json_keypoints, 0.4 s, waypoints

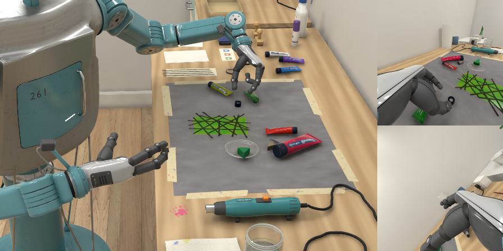R 542 -72 231, -26 96 11, 96 26 5, 96, tips 15 -12 123, 21 106 124, 4 106 125. L 340 569 50, 11 -63 -77, -99 -17 0, 22, tips 15 -20 124, 16 -72 125, 6 -43 74. Camera 1338 -826 904, -57 65 -50, 75 66 0
{"right": {"points": [573.6, -187.4, 218.6, 486.0, -87.4, 228.5, 597.9, -57.3, 234.3], "thumb": [15.0, -12.0, 123.1], "index": [21.2, 105.6, 124.3], "middle": [4.0, 106.3, 125.3]}, "left": {"points": [327.0, 644.6, 141.6, 319.6, 565.0, 49.7, 361.3, 572.2, 49.8], "thumb": [15.3, -20.3, 123.9], "index": [15.5, -72.0, 124.7], "middle": [6.2, -43.1, 73.6]}}

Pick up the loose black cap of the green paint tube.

{"right": {"points": [573.5, -187.7, 218.8, 486.0, -87.7, 228.7, 597.9, -57.6, 234.4]}, "left": {"points": [329.5, 619.9, 105.4, 320.9, 540.0, 13.5, 365.1, 547.8, 13.6], "thumb": [15.4, -19.1, 124.5], "index": [15.4, -74.2, 125.0], "middle": [6.2, -44.2, 73.6]}}
